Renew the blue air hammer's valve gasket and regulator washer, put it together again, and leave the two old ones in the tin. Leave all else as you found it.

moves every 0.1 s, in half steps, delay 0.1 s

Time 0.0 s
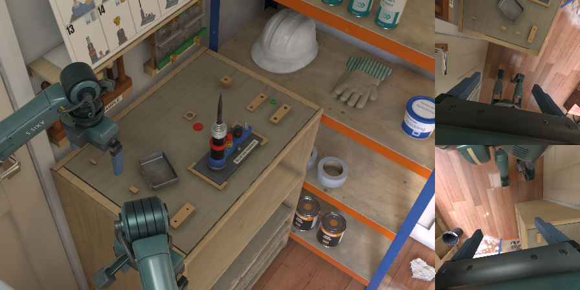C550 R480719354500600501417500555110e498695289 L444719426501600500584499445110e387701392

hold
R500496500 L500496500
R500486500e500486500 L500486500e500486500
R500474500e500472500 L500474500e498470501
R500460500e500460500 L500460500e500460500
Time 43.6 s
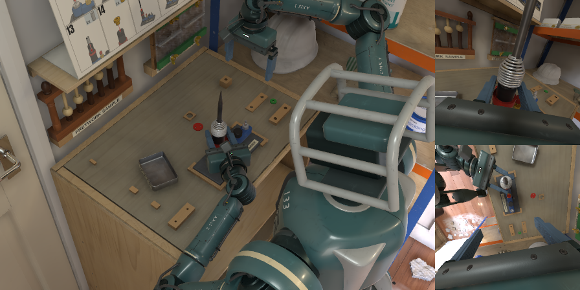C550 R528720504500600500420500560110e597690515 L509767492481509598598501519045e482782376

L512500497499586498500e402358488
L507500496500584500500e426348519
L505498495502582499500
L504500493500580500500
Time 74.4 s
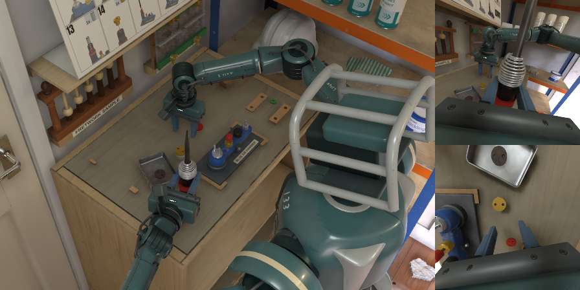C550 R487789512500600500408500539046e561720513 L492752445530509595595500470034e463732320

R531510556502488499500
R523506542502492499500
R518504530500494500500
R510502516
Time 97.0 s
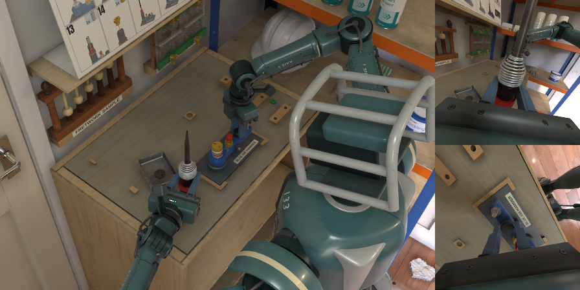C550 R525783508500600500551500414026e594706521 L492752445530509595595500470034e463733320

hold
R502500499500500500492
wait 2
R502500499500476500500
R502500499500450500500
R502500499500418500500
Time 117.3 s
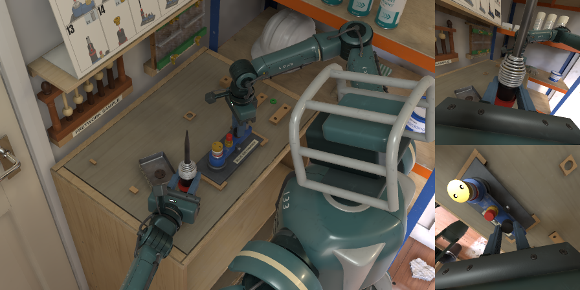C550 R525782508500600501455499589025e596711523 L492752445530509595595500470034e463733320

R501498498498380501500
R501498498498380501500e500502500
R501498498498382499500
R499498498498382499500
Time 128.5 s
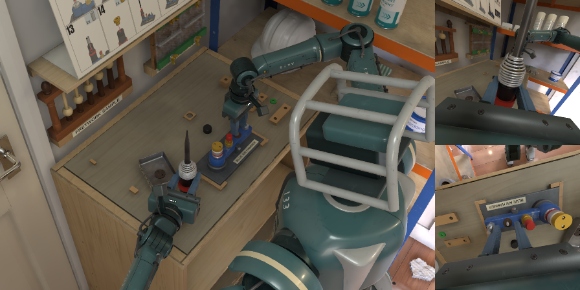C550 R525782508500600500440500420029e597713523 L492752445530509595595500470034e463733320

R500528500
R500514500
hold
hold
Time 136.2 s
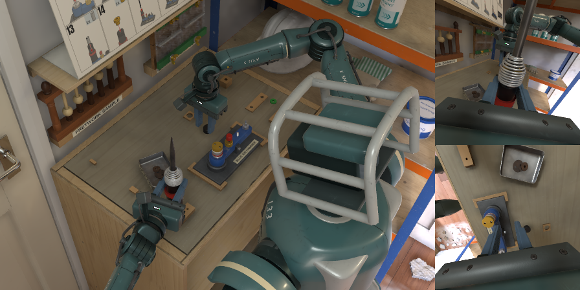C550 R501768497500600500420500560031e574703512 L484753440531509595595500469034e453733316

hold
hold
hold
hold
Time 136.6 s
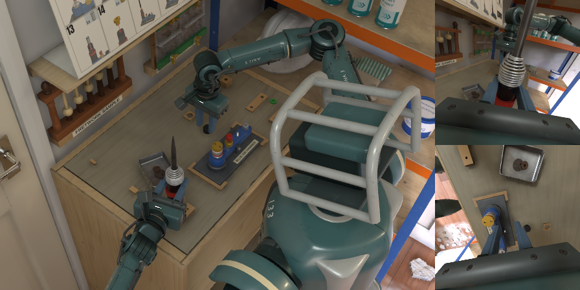C550 R502768497500600500420500560031e574703512 L485752440531509595595500469034e453733316

hold
R517500516500490500507
R532502535500480500500
R552504557500470500500
R564506570500462500500
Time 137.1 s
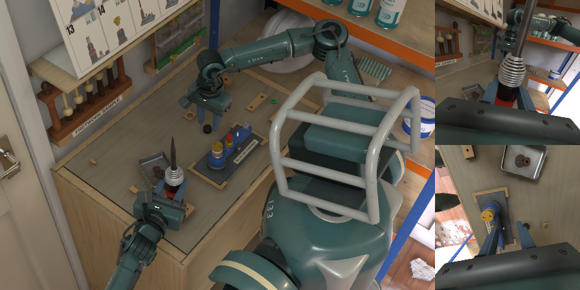C550 R505768500500600500416500555038e578704513 L485753440531509595595500469034e453733316

R575506582500454500500
R580506587500450500500e583520507
R583510590500448500500e585522503
R583516590500448500500e576524499
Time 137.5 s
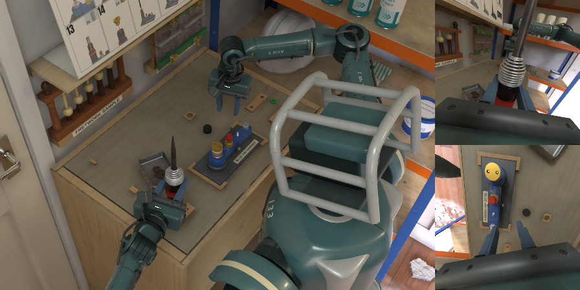C550 R519770517500600500404500527038e594709516 L485753440531509595595500469034e453733316

R581532589500448500500e565530497
R576546586500448500500e557530496
R574554580500450500500
R572552576500452500500
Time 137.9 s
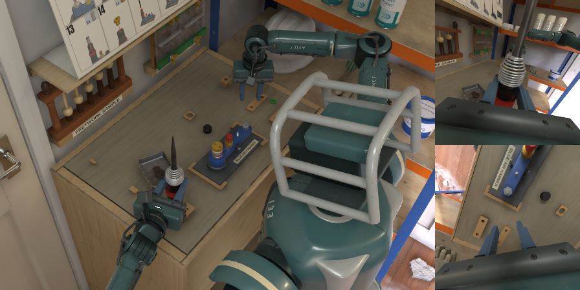C550 R536776535500600500400500490038e608715516 L485752440531509595595500469034e453733316

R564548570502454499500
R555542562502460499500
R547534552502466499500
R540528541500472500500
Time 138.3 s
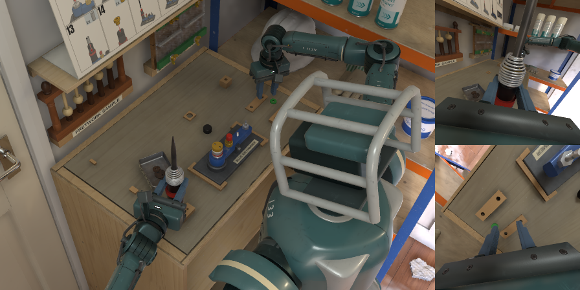C550 R548785548500600500408500462038e615720515 L485753440531509595595500469034e453733316

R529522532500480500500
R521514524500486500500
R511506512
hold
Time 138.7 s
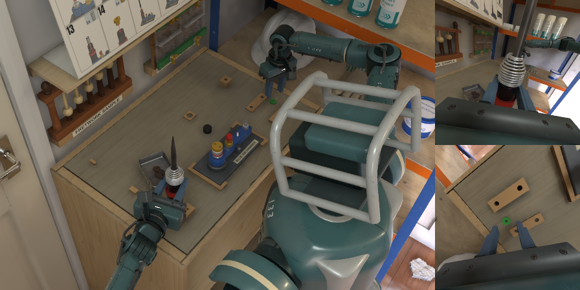C550 R556791557500600499416500445038e616722514 L485753440531509595595500469034e453733316

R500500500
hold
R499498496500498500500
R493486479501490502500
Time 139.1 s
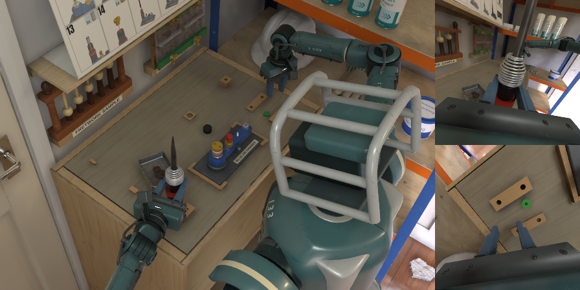C550 R557791557500600499417500445038e616722514 L485753440531509595595500469034e453733316

R482476461502484501500
R476484448502478499500
R475502444500476500500e500496500
R480516454498480501500e496496501
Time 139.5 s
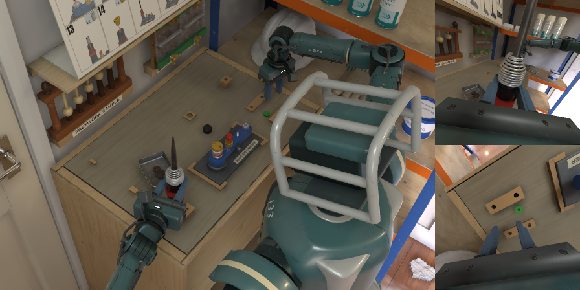C550 R554788551500600501423500436038e618721514 L485752440531509595595500469034e453733316

R485518467498486501500
R494512483500492500500
R498506494
hold
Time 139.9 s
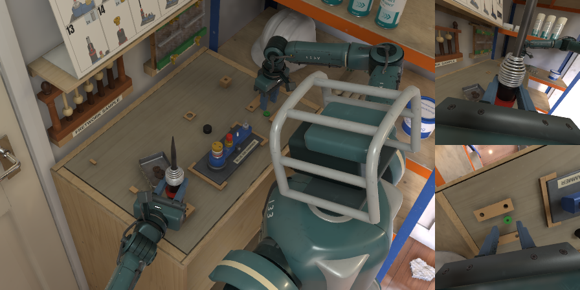C550 R550791544500600500430500428038e617721514 L485753440531509595595500469034e453733316

hold
hold
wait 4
R502516499
R504532499
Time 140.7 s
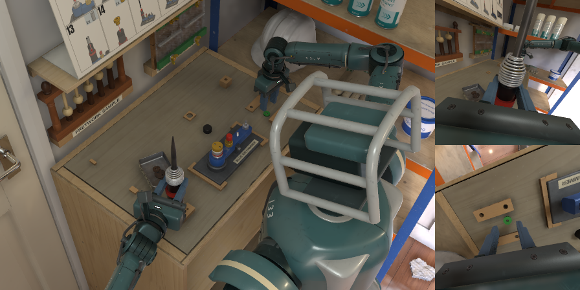C550 R550792543500600500431500428038e617721514 L485753440531509595595500469034e453733316

R503540497
R501538498
R500530500
R502520499
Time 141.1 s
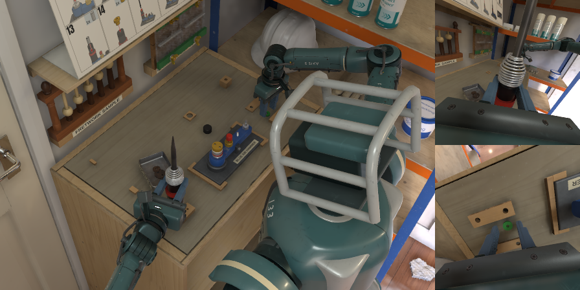C550 R551799543500600500431500428038e616723514 L485753440531509595595500469034e453733316

R502510499
hold
R502502499
hold
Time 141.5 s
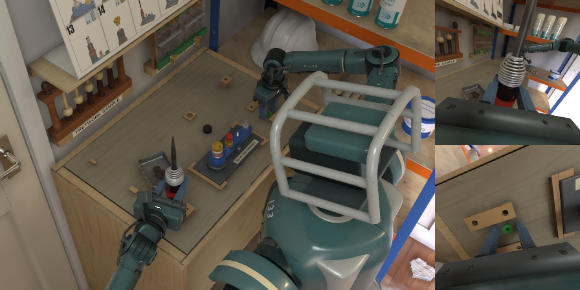C550 R551801543500600501431500428037e616723514 L485752440531509595595500469034e453733316

R502502499500500500491
hold
R502500499500500500479
hold
hold
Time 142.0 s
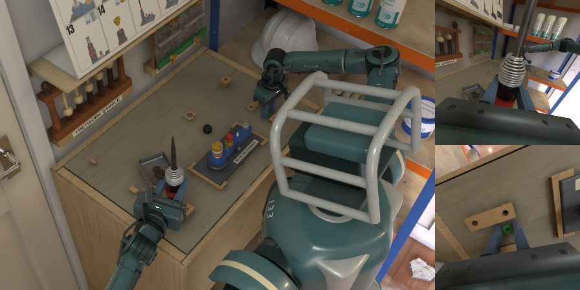C550 R551801543500600501431500428024e616723514 L485753440531509595595500469034e453733316

hold
R499496498500500500492
R492478494
R480458489
R456444472498496501500
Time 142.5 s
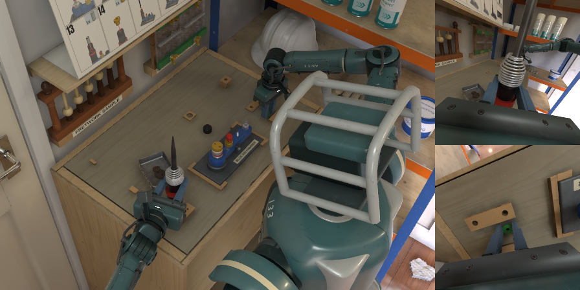C550 R550800543500600501431500428020e616723514 L485753440531509595595500469034e453733316

R433438456498494501500e457470509
R415432444499492498500e441466511
R410428439500492500500e430464510
R414432433500492500500
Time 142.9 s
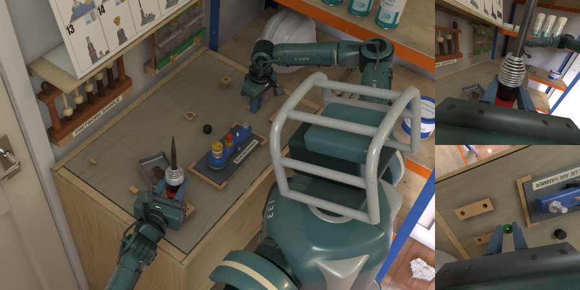C550 R540789536499600500433500426020e609718516 L485753440531509595595500469034e453733316

R426436428500492500500
R458454418500492500500
R491478409498494501500
R511508423498496501500
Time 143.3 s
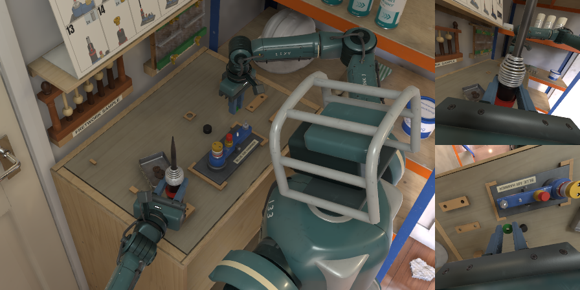C550 R523774520500600500438500422020e597712517 L485753440531509595595500469034e453733316

R513526445
R509536471
R504532491
R502522499
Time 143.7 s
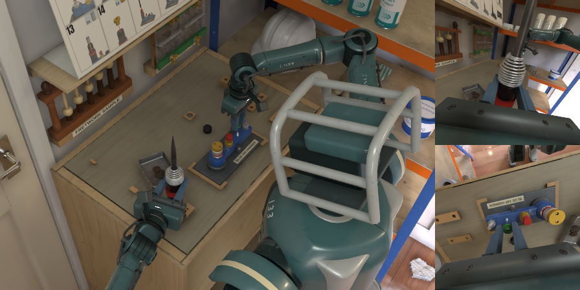C550 R524778508500600500439500421020e598713517 L485753440531509595595500469034e453733316

hold
hold
hold
R502502499
R504506499
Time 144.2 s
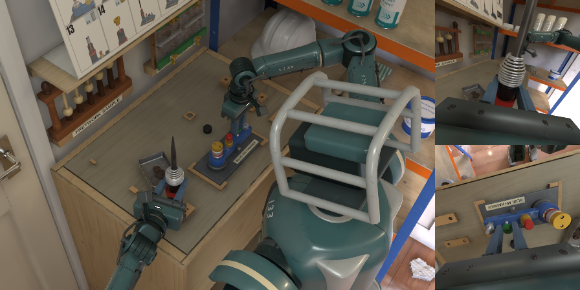C550 R525781507500600500439500421020e598714517 L485752440531509595595500469034e453733316

R506510498
R506510498
R504512499
R502512499
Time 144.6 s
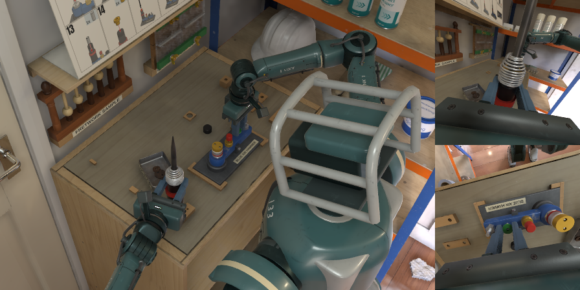C550 R525783507500600500439500421020e598715517 L485753440531509595595500469034e453733316

R500512500
R500510500
R500510500
R500512500
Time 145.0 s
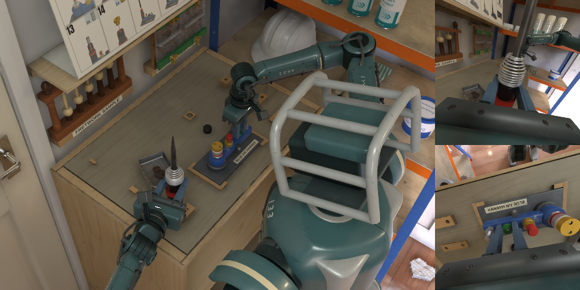C550 R525785507500600500439500421020e598716517 L485753440531509595595500469034e453733316

R500512500
R502508499
R502504499e496496499
Re496494499
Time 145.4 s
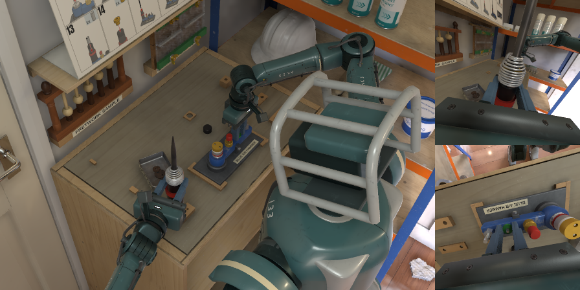C550 R525787507500600500439500421020e598716517 L485752440531509595595500469034e453733316

R500500500e498506501
Re502510501
hold
R502500499
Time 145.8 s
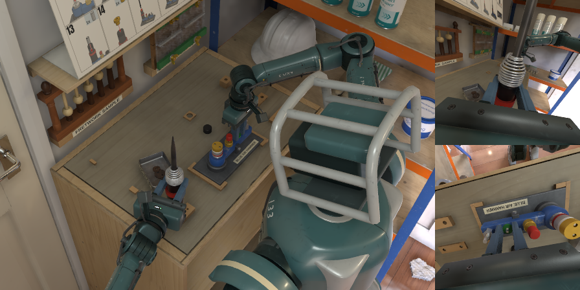C550 R525787507500600500439500421020e598717517 L485753440531509595595500469034e453733316

hold
hold
R502500499500500500510
R502500499500500500509
hold
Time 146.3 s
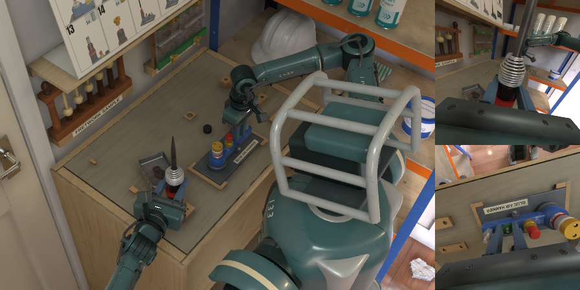C550 R525787507500600500439500421023e598717517 L485753440531509595595500469034e453733316

hold
R500492500
R500472500
R495446503500498500500
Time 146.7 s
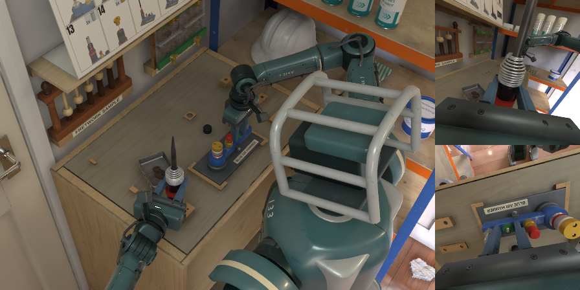C550 R526786507500600500439500421029e598717517 L485753440531509595595500469034e453733316

R485426512500496500500
R467436525500492500514
R445482541500486500500e450484499
R431528551500484500500
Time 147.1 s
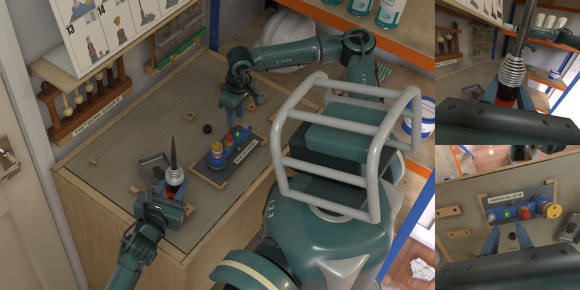C550 R521774511500600500443500418038e596713517 L485752440531509595595500469034e453733316

R434552550502484499500
R445558541501486502500
R455552532501488502500
R463542526501490502500
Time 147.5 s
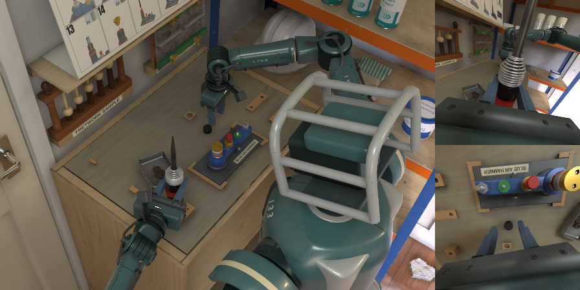C550 R508784521500600499452499412043e583715517 L485753440531509595595500469034e453733316

R474530519502492501500
R483520515
hold
R498504501
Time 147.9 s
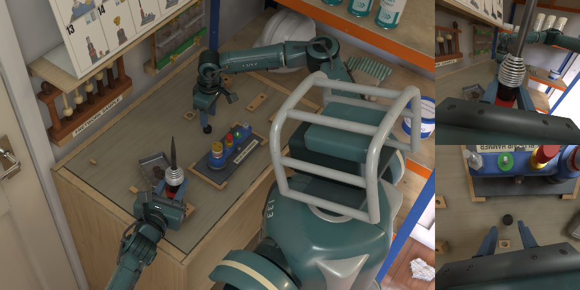C550 R503789525500600500456500410043e576719516 L485753440531509595595500469034e453733316

hold
hold
R503514497
R505528497
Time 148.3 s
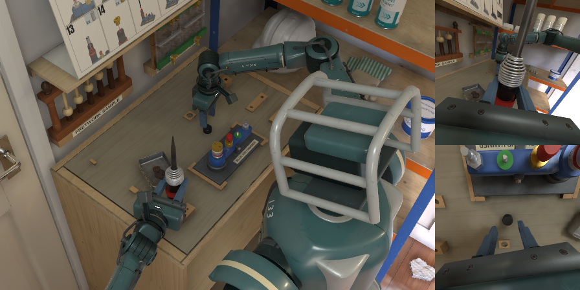C550 R503790524500600500456500410043e575719516 L485753440531509595595500469034e453733316

R505536497
R502532499
R500526500
R500520500
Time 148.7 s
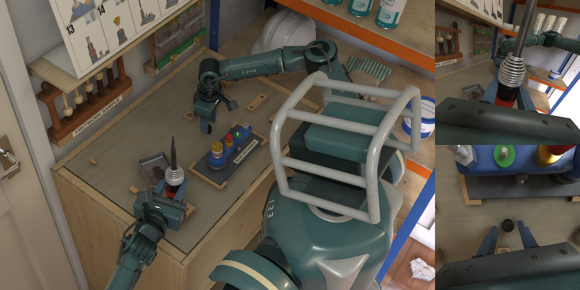C550 R504797524500600500456500410043e575722516 L485753440531509595595500469034e453733316

hold
hold
hold
R500498500500500500474
hold
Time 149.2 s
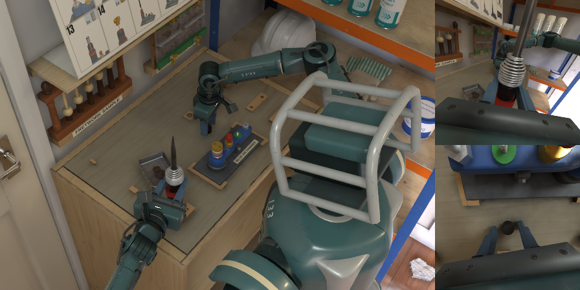C550 R504799524500600500456500410043e575723516 L485752440531509595595500469034e453733316

hold
hold
hold
hold
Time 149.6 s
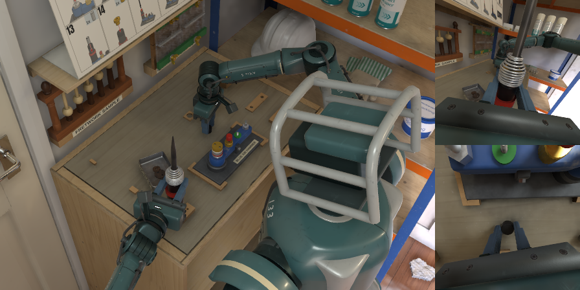C550 R504799524500600500456500410026e575723516 L485753440531509595595500469034e453733316

R501496498
R505476497500498500500
R511450493500496500500e517472502
R521422484500490500500e530460503
R533404475500484500500e544456503
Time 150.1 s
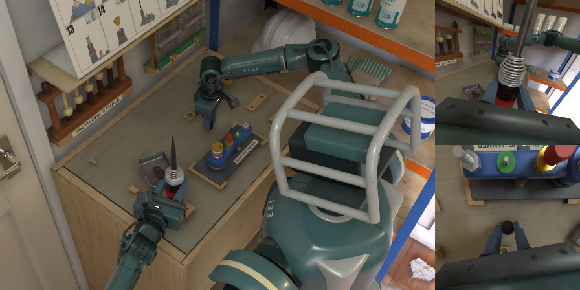C550 R504794523500600500457500410026e577720516 L485753440531509595595500469034e453733316

R541392469498480501500e552454501
R548394463498480499500
R558432454499480498500
R567476447499482498500
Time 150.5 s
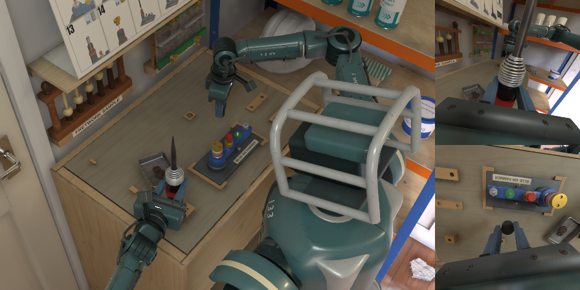C550 R514771516499600500471500404026e587711516 L485753440531509595595500469034e453733316

R559516456499486498500
R543536468498490501500
R522542482
R508536492
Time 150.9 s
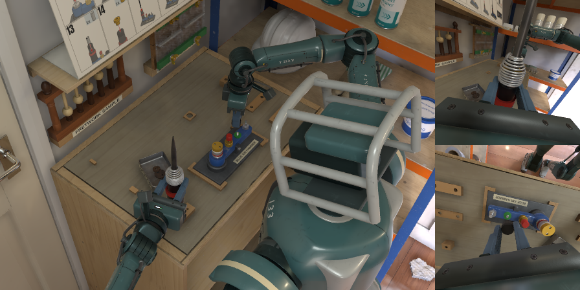C550 R524774508499600500480500402026e598713517 L485752440531509595595500469034e453733316

R501520498
hold
hold
R500502500
R502506501
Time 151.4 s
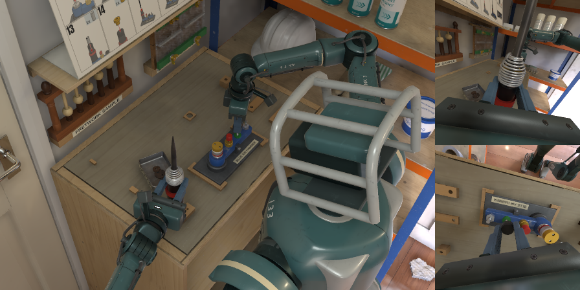C550 R525778507499600500480500402026e598714517 L485753440531509595595500469034e453733316

R502508501
R504510501
R502510501
R502512501
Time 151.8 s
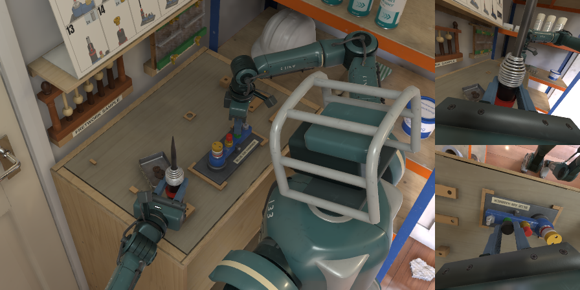C550 R525779508499600500480500402026e599715517 L485753440531509595595500469034e453733316

R500512500
R502512499
R500500500
hold
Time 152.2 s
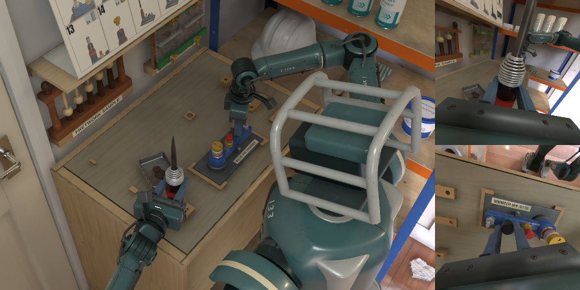C550 R525781508499600500480500402026e599716517 L485752440531509595595500469034e453733316

R500496500
hold
hold
hold
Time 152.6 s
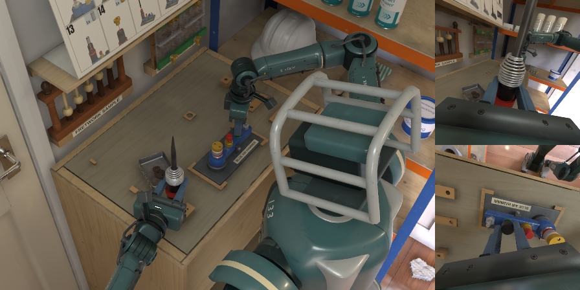C550 R525781508499600500480500402026e599716517 L485752440531509595595500469034e453733316

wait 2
R500502500
hold
R498502499
R498504499
R499506498
R500510500500500500500
R500514500
